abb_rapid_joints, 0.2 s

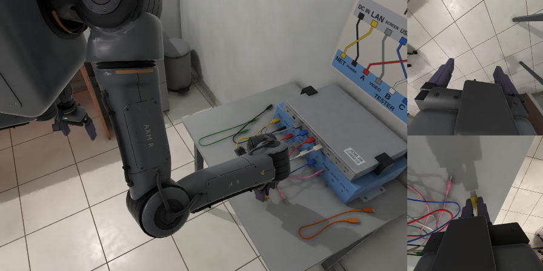R joints -34 9 50 100 -63 -67 139, 97 -547 829, -8 -16 -98, -89 46 0, 14. L joints -23 13 -37 110 37 -82 2, 220 120 820, 0 0 -100, 0 -100 0, 94. Torso joints 577. Base. Camera -342 -443 1604, 63 12 -77, 19 -98 1
T_ROB_R: MoveAbsJ [-34.4,8.9,49.7,100.1,-63.5,-66.8,138.5], vmax, fine, tool0;
T_ROB_R: g_MoveTo 14.0;
T_ROB_L: MoveAbsJ [-23.4,12.5,-37.3,109.6,36.8,-82.1,2.3], vmax, fine, tool0;
T_ROB_L: g_MoveTo 94.0;
Set_torso [576.6];
Set_base [0.0,0.0,0.0];

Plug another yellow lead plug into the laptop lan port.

T_ROB_R: MoveAbsJ [-37.9,10.1,46.5,104.1,-63.8,-64.6,135.4], vmax, fine, tool0;
T_ROB_R: g_MoveTo 0.0;
T_ROB_L: MoveAbsJ [-23.4,12.6,-37.4,109.7,36.8,-82.1,2.3], vmax, fine, tool0;
